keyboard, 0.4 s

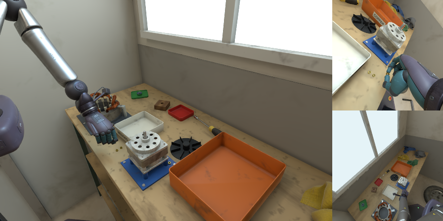R -248 479 568, 0 100 0, 77 0 -64, 1, tips 18 35 106, 19 56 107, 7 45 65, -10 42 57, -22 41 53. Base. Camera 1360, -3 51 86, 100 5 0

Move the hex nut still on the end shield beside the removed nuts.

> f39 x1
